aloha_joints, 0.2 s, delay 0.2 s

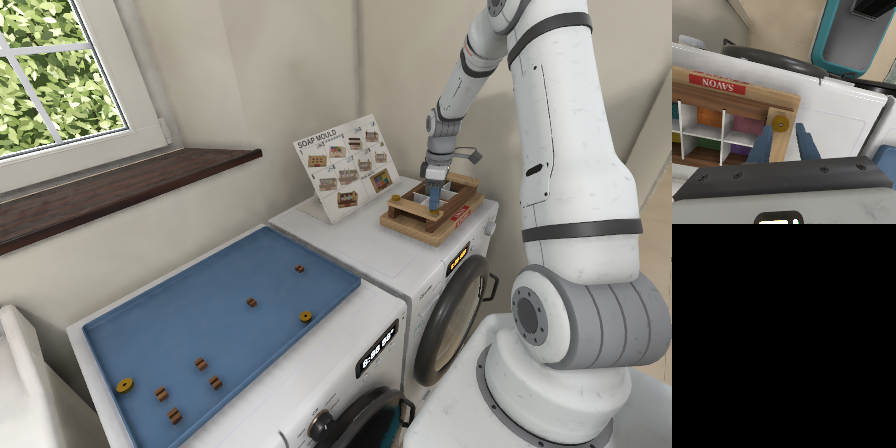R joints 45 32 104 0 44 116, 434 -372 982, -1 0 -100, -33 94 0, 33. Torso joints 559. Base. Camera 78 351 1424, 61 -57 -54, -71 -70 -7
[0.781, 0.566, 1.813, -0.006, 0.768, 2.024, 0.30, 0.559, 0.000, 0.000, 0.000]

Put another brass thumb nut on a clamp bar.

[0.624, 0.463, 1.941, -0.002, 0.744, 2.034, 0.30, 0.559, 0.000, 0.000, 0.000]
